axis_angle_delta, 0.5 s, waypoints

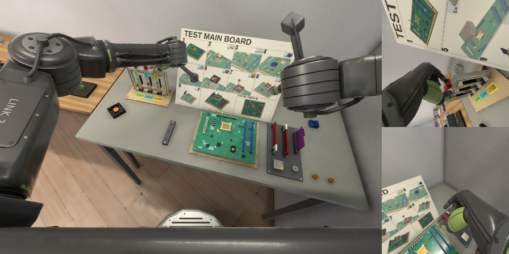R 420 -246 273, 56 9 -82, 23 -97 5, 19, tips 15 23 125, 15 70 125, 6 44 74, -10 40 66, -21 39 60. L 673 138 150, 19 68 -71, -97 26 -1, 12, tips 15 -28 124, 15 -66 126, 6 -44 75, -10 -40 66, -22 -39 60. Base. Head 0 56. Camera 95 -1 584, 56 0 -83, 0 -100 0

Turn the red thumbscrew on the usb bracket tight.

right position: 0.0 0.0 0.0; thumb: 0.0 0.0 0.0; index: -0.1 -0.1 0.0; middle: 0.0 0.0 -0.1; ring: 0.0 0.0 0.0; little: 0.0 0.0 -0.1
left position: 0.0 0.1 -0.1; rotation: 0.17 0.22 -0.96 0.2; gripper: 0.2; thumb: 0.0 -0.7 0.0; index: 0.1 0.6 -0.1; middle: 0.0 0.0 -0.1; little: 0.0 0.0 0.0
base: 0.0 0.0 0.0
